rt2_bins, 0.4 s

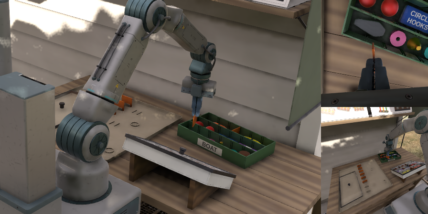R 599 -29 129, -1 0 -100, 30 -95 -1, 2. Base. Camera -867 -867 895, 76 51 -41, 58 -81 7

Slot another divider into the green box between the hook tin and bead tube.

0 170 54 117 128 127 64 255 128 128 128
